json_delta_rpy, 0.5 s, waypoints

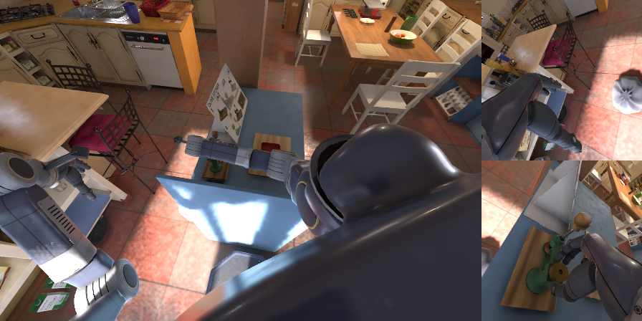R 567 -217 993, 1 1 -100, 57 -82 0, 40, tips 15 19 124, 23 75 125, 6 74 125, -10 40 66, -21 39 59. L 546 190 1209, 0 0 -100, -100 0 0, 96, tips 15 12 123, 21 -106 124, 4 -106 125, -13 -107 122, -28 -104 102. Base. Head -36 56. Camera 93 -42 1663, 46 -33 -83, -58 -81 0

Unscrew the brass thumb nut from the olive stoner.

{"right": {"position": {"x": -1.2, "y": 1.5, "z": -0.3}, "rotation": {"roll": -0.5, "pitch": 0.2, "yaw": -28.3}, "thumb": {"thumb_x": -0.1, "thumb_y": 0.1, "thumb_z": 0.0}, "index": {"index_x": 0.4, "index_y": 0.7, "index_z": 0.0}, "middle": {"middle_x": 0.0, "middle_y": -0.3, "middle_z": -0.1}, "ring": {"ring_x": -0.1, "ring_y": 0.0, "ring_z": -0.2}, "little": {"little_x": -0.9, "little_y": 0.9, "little_z": -1.0}}, "left": {"position": {"x": 0.0, "y": -0.1, "z": -0.1}, "rotation": {"roll": -0.1, "pitch": 0.0, "yaw": 0.0}}, "head": {"pan": 0.1, "tilt": 0.0}}
